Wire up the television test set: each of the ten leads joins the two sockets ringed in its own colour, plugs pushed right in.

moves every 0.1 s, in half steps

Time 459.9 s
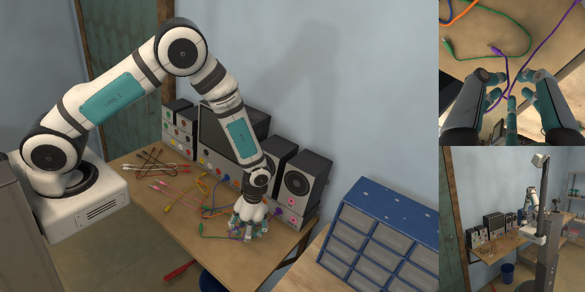C533 R537685412501600500551500414039t500472647i526491647m516522647r484522647l473491646e483536401

hold
hold
hold
hold
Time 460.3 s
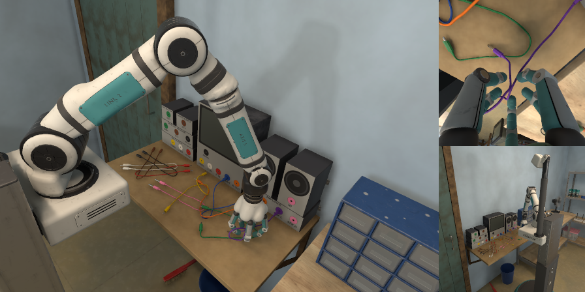C533 R537685412500600500551500414039t500472647i526491647m516522647r484522647l473491646e483536401

R500506500
R501518501
R501530504
R503536506t500499500i501499500m501501500r499502500l499500500
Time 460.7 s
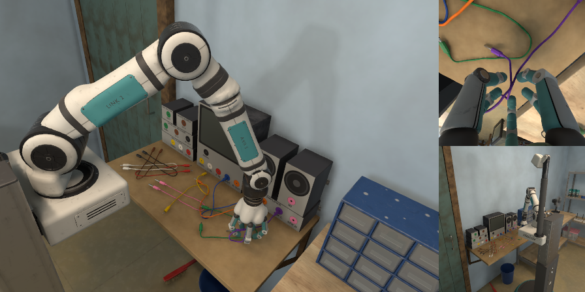C533 R537689413500600500551500414040t500472647i526491647m516522647r484522647l473491646e486539402

R503540506t500495500i505498500m503504500r497504500l495499500
R504538504t500492500i508497500m505507500r495507500l492498500
R503532503t500490500i510497500m506509500r494508500l490497500
R503526503t500489500i511497500m507510500r493509500l489496500
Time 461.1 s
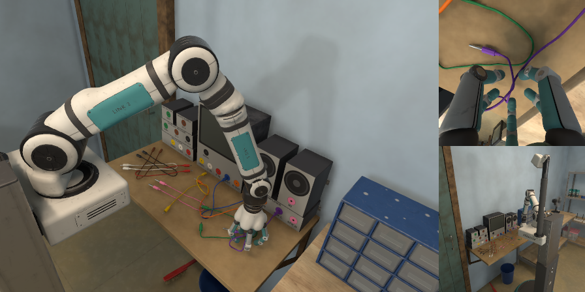C533 R539698414500600500551500414054t500465647i533489647m520528647r479528647l467489646e490546403

R500518503t500489500i512496500m507510500r493510500l489496500
R499508501t500490500i511497500m506509500r494509500l490496500
Rl493498500
hold
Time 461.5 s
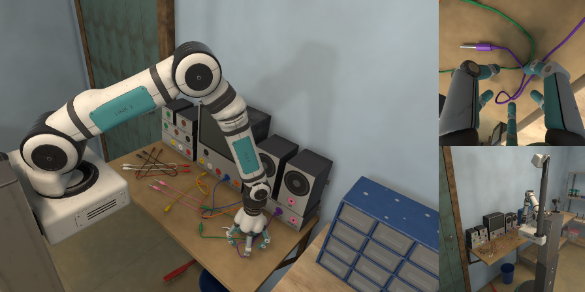C533 R539701414500600500551500414079t500452647i545486647m528539647r472538647l455485646e491548404

R497498500m501501500
R497498503
R496498504
R494496503
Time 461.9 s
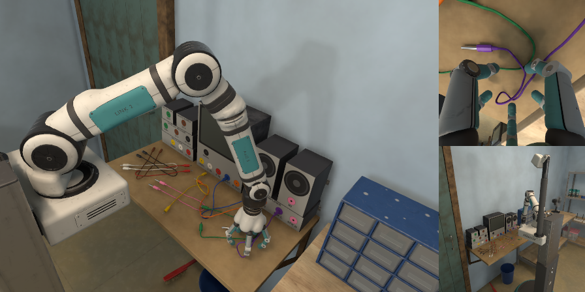C533 R539701415500600500551500414082t500451647i547485647m528540647r471540647l454485646e491548404

R496494501
R496494501
R494492503
R494486503
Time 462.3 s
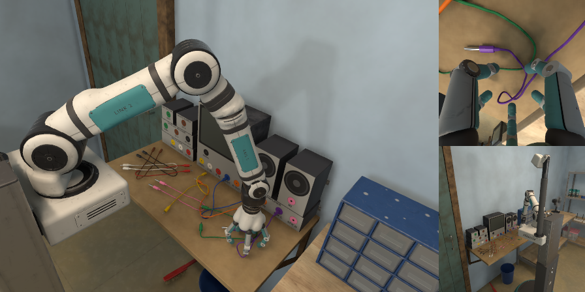C533 R538700415500600500551500414082t500451647i547485647m528540647r471540647l454485646e490547404

R494480503
R491472503
R491464503
R494456503
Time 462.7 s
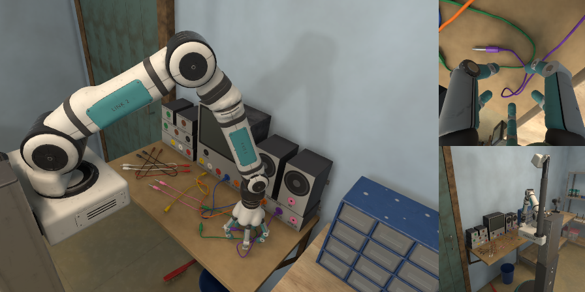C533 R537694416501600500551500414082t500451647i547485647m528540647r471540647l454485646e487543404

R494454503
R496454504
R496462501
R497470500
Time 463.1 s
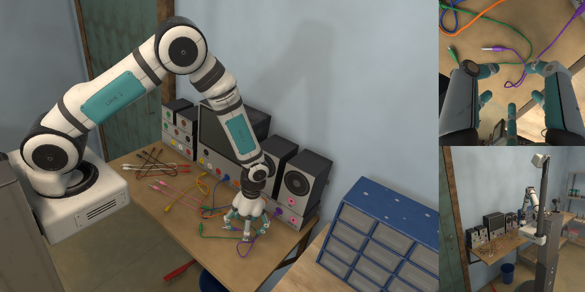C533 R536685417501600500551500414082t500451647i547485647m528540647r471540647l454485646e482536404

R497484500
R497494500
hold
hold
hold
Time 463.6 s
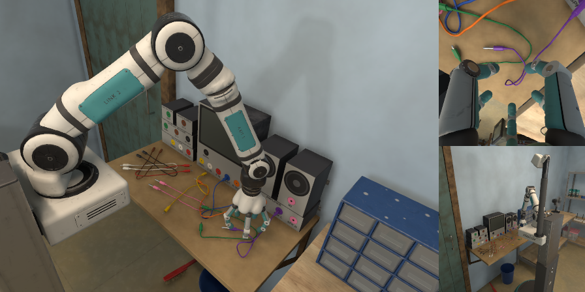C533 R536683417500600500551500414082t500451647i547485647m528540647r471540647l454485646e481535404

R499496499500496500500t500504500i496501500m498497500r502497500l503501500
R499492501500490500500t500508500i493502500m496494500r504494500l506502500
R500488506500476500500t500510500i490503500m494491500r506492500l509503500
R498488510501462501500t500511500i489503500m493490500r507491500l511503500
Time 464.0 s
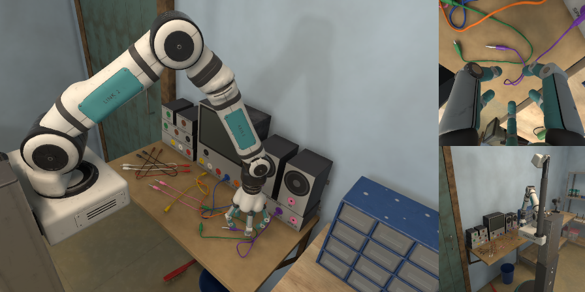C533 R536681418500600500562500422066t500460647i539487647m524533647r476534647l460487646e481534404

R498492516503450503500t500511500i489503500m493490500r507490500l511503500
R500496520501444504500t500511500i489503500m493490500r507490500l511504500
R501500521501442504500t500511500i489504500m493491500r507490500l511504500
R500504520503440506500t500506500i490503500m496495500r503495500l511504500
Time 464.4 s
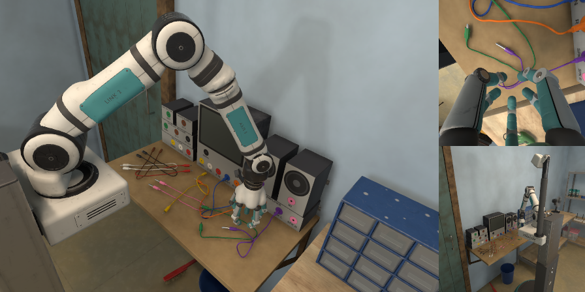C533 R536681423496600501589504455038t500474647i527491647m516522647r484522647l473491647e481535406

R500504520504440504500t500506500i494502500m496495500r503495500l505501500
R501506521504440504500t500501499i498501499m499498499r501498499
R501508521504440504500t500505498i494502497m496494497r505494497l505501497
R500508523506442506500t500501500i498501500m499498500r502498500l502501500
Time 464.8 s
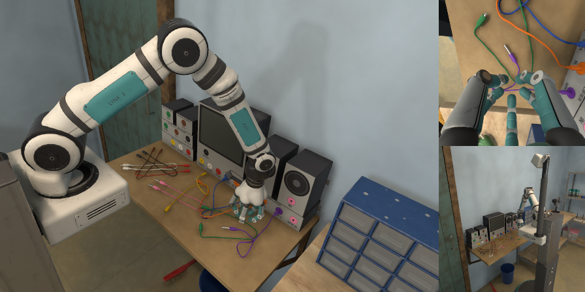C533 R536683428492600501600508499028t500478646i521493646m513517646r487518645l479493646e483538408

R500508523507442504500
R498510521507442504500m501501501
R501510521508442503500
R501514521507440504500
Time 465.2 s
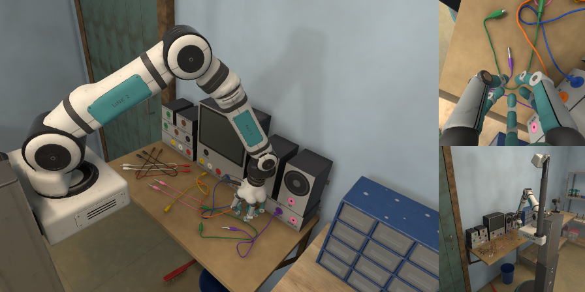C533 R537685433488599502590510543029t500477647i521493647m513518647r487518647l478493647e485542411

R501514521508440506500
R501516521510442504500
R500520520510444504500
R498524518510446504500
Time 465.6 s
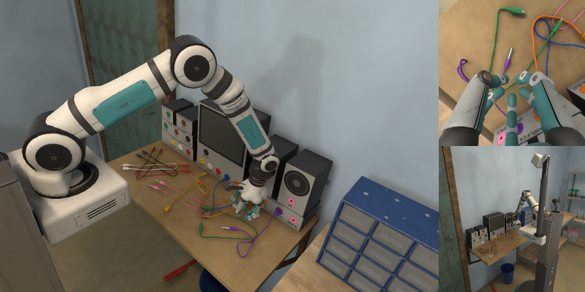C533 R537690438483598502562509578029t500477647i521493647m513518647r487518647l478493647e488547414

R500524514510454504500
R498524507507464504500
R499518501504478501500
R500508500503490500500
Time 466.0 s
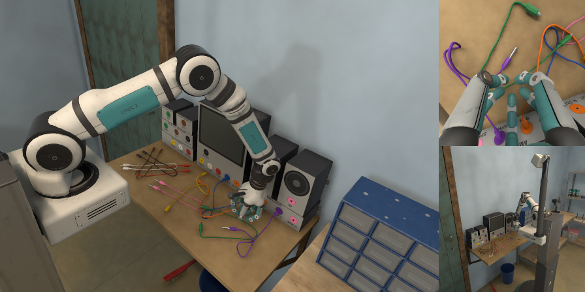C533 R537695439480598502542507591029t500477647i521493647m513518647r487518647l478493647e490553416

R497502500
R499500499
hold
R499498499
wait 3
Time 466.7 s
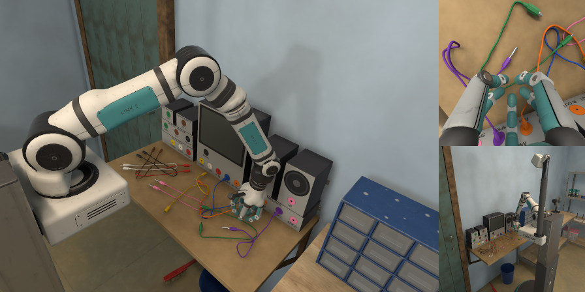C533 R537695439480598502541506591029t500477647i521493647m513518647r487518647l478493647e490554416

R492500494
R485502487
R482504484
R479506484
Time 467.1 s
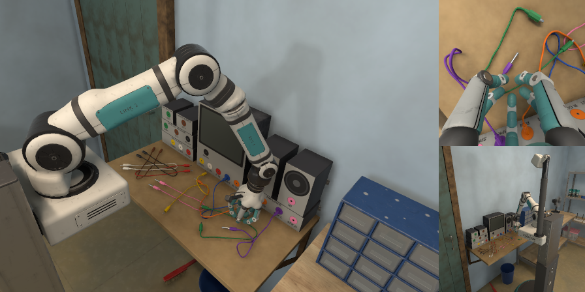C533 R534696437480598502541506591029t500477647i521493647m513518647r487518647l478493647e490553415

R479510484
R482512484
R483516486
R483518488
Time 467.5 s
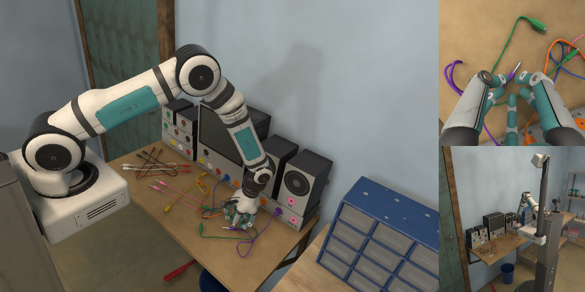C533 R530699434480598502541506591029t500477647i521493647m513518647r487518647l478493647e490552414

R486520491
R492522494
R497522497
R499518499
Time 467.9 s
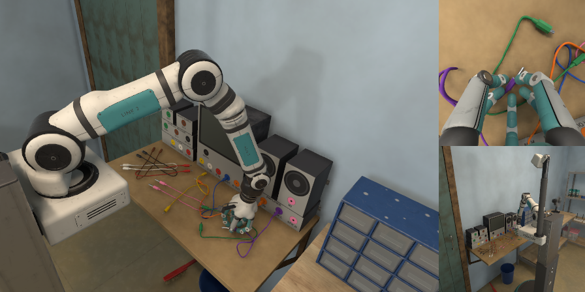C533 R529705433480598502541506591029t500477647i521493647m513518647r487518647l478493647e492555414

R499514499
R499512499
R499506499
Rt500502500m499499500r501498500l502501500
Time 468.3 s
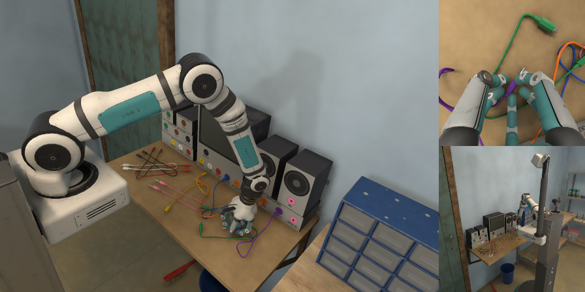C533 R529706433479598502541506591029t500477647i521494647m513518647r487518647l479493647e492557414

Rt500506500m497496500r503496500l505502500
Rr503496500
Rt500506500m497496500r503495500l505502500
Rt500506500m497496500r500499500l506502500
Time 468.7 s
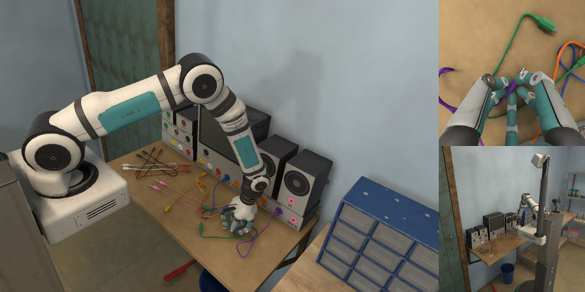C533 R529706433479598502541506591018t500484647i522493647m510514647r489515648l483495647e492557414

Rt500506500m497496500l501500500
Rt500506500m497496500l500500499
Rt500506500m496495500
Rt500501499m498497499
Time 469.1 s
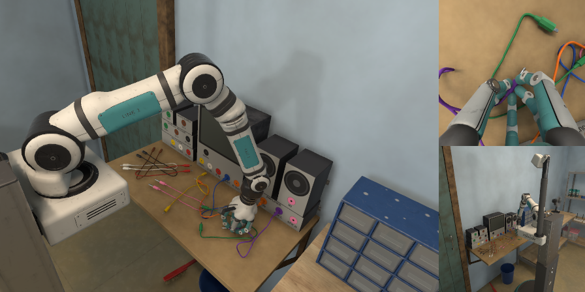C533 R529706433479598502541506591013t500489648i522494647m508511648r489516647l483495647e492557414

Rt500509494i488503494m493490492r508489493l513504493
Rt500517489i478506488m487482484r514480486l524508486
Rt500522484i471508481m483476477r518474478l530510479
Rt500520486i479506487m484478480r516476481l526509482
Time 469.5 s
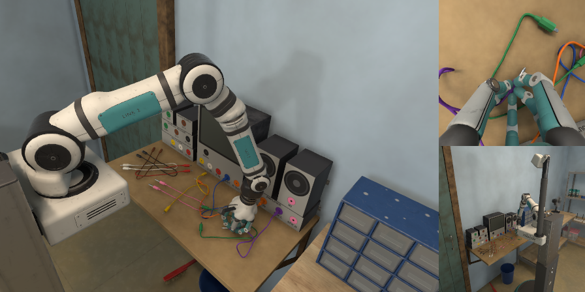C533 R529706433479598502541507591008t500491646i517495644m506509646r491514646l486495646e492557414

Ri478506487
Rt500519487i477507486m484478480r516475480l526510481
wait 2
R497500500500502500500
R497494500500506500500
R496482499501516499500m484477479r516475479l526511480
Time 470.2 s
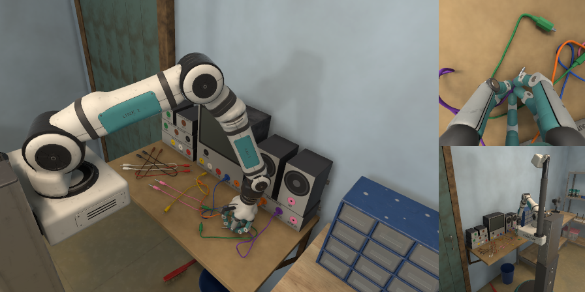C533 R529705433479598503544507589008t500491646i517495645m506509646r492514646l486495646e492557414

R496468499501526499500t500517488i480506487m485480482r513477482l523510483
R497466500500542500500t500513492i485505491m488484487r510481487l518509488
R497474500500556500500
R499482499500562500500t500514491i484506490m487483486r511480486l520509487
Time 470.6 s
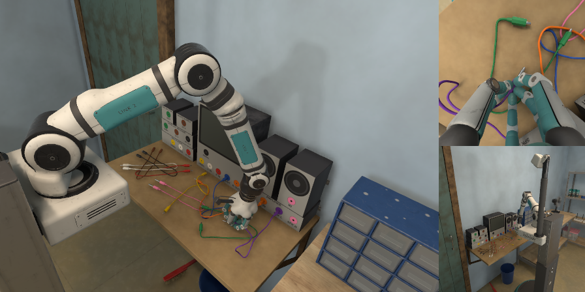C533 R529699433482598510573506568008t500491646i517495645m507509646r492514646l486495646e490551411

R503486500500562500500t500514492i485505491m488484487r510480487l518509488
R503488500500562500500t500516490i482506489m486482484r511478484l521510485
R501490499500564500500t500518489i480507487m485480482r513476482l524511483
R501492499500564500500t500519486i477508484m483478479r514474479l526512480
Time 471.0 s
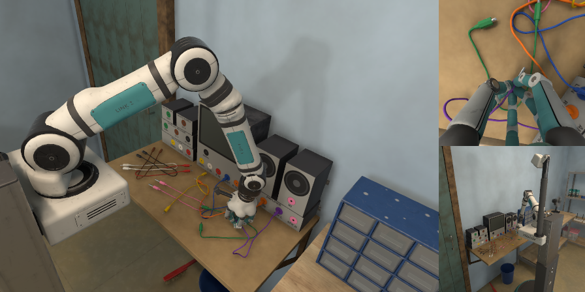C533 R530697433489598517596507526008t500492646i517495645m506509646r492514646l486496646e489547409

R503496500500562500500
R506496500500562500500
R504498499500564500500t500518487
R504500499500564500500
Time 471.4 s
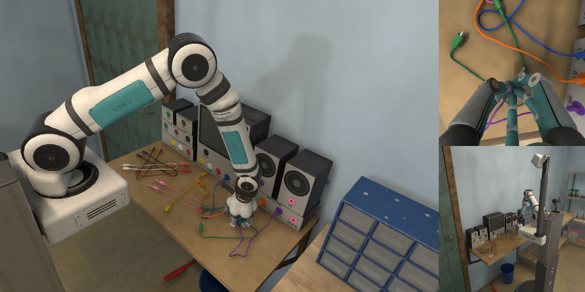C533 R531697434498598521597507478008t500492645i517495645m506509646r492514646l486496646e488545408

R504500499500564500500
R506498500501564499500
R504500499501564499500
R506500497500564500500
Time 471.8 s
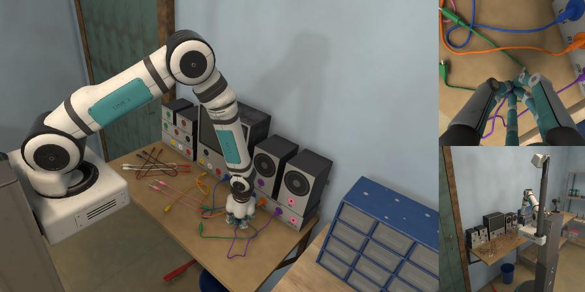C533 R533697434508598520575507434008t500492645i517495645m506509646r492514646l486496646e487544409

R506500497500562500500
R506500497500560500500
R503502497500556500500t499518488i477509484r513473479
R501502499500548500500
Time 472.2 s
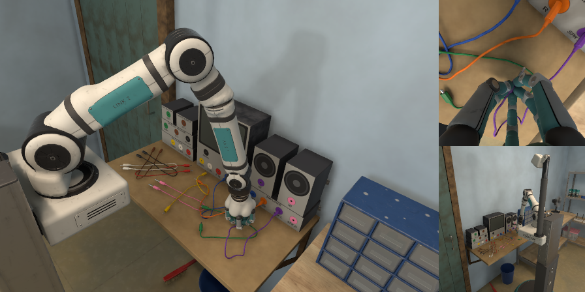C533 R535698433516598514539507408008t500492645i517495645m506509646r491514646l486496646e486543411

R501502499500540500500
R500500497500536500500t500516490i480506487m487481484r513480485l523507485
R500500497499534499500t500513492i483505489m488484487r512482487l520506487
R500502497500532500500
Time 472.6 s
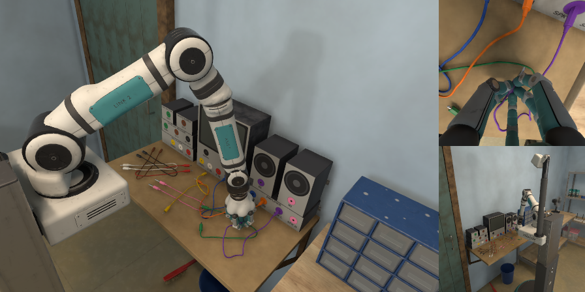C533 R535698433519598509514507401008t500491646i517495646m507509646r492514646l487495646e485543413

R500502497500532500500m488484487r511482487
R501502496500532500500
R501502496500532500500
R500504497500534500500
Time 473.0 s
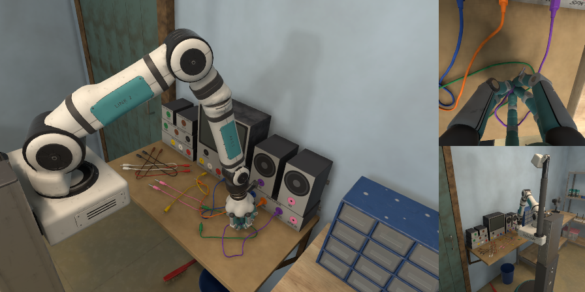C533 R536699432520598504490507401008t500491646i517495646m507509646r492514646l487495646e485544414

R501506499500536500500
R501506499500538500500
R503510500
R503520503499488499500
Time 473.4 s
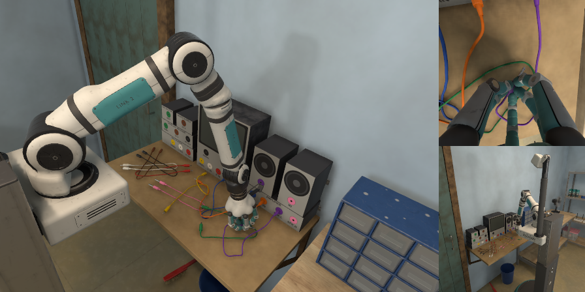C533 R537702433521598501472507404008t500491646i517495646m507509646r492514646l487495646e486547416

R501524504500464500500
R500520503500462500500
R499512501501470499500t500516490i480506487m487482485r513480485l522508485
R497506500501482499500t500514491i483505489m488484487r511482487l519507487
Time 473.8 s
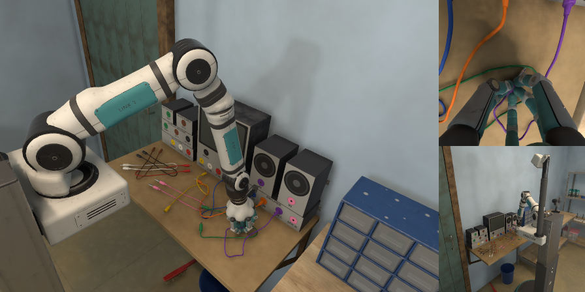C533 R537706433521598506496507400008t500492646i517495645m506509646r491514646l487495646e488550416

R497504500500492500500t500516490i480505487m487481484r514480485l522508485
Rt500517488i478506485m485479482r515478482l525509482
Rt500519487i475507483m484477479r517476479l527510480
hold
hold
